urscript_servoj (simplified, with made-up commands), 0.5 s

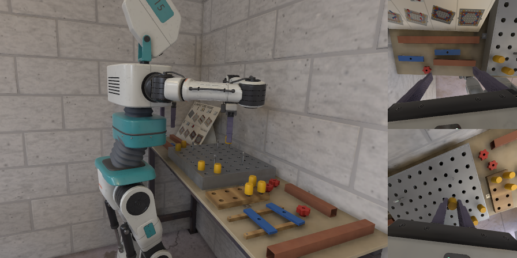R joints 88 55 -82 119 -87 97 -76, 389 -225 165, -1 0 -100, -64 -77 1, 29. L joints 115 71 -112 132 97 -86 60, 329 280 158, 0 0 -100, 0 -100 0, 128. Torso joints 389. Base. Camera -353 -1058 424, 54 82 -19, 84 -54 3
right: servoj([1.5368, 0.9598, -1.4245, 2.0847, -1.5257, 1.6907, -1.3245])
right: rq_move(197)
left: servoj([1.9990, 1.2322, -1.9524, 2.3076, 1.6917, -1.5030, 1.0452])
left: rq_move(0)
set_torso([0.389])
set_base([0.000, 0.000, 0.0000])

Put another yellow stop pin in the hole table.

right: servoj([1.5650, 0.5586, -1.4658, 1.7727, -1.5558, 1.6715, -1.2365])
right: rq_move(255)
left: servoj([1.9990, 1.2342, -1.9527, 2.3076, 1.6920, -1.5019, 1.0433])
set_base([0.000, 0.000, -0.0004])
